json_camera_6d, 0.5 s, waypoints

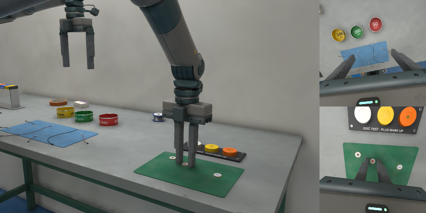R 71 149 800, 0 97 22, 81 13 -57, 28. L -303 -155 1072, -1 98 22, 81 13 -57, 128. Camera 339, 0 -97 -22
{"right": {"position": [0.071, 0.149, 0.800], "rotation": [0.589, -0.179, 0.788, 0.808, 0.134, -0.574], "gripper": 0.028}, "left": {"position": [-0.303, -0.155, 1.072], "rotation": [0.586, -0.177, 0.791, 0.810, 0.134, -0.571], "gripper": 0.128}}

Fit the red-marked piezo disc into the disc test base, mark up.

{"right": {"position": [0.071, 0.152, 0.800], "rotation": [0.589, -0.179, 0.788, 0.808, 0.134, -0.574], "gripper": 0.025}, "left": {"position": [-0.303, -0.155, 1.072], "rotation": [0.586, -0.178, 0.790, 0.810, 0.133, -0.571], "gripper": 0.128}}
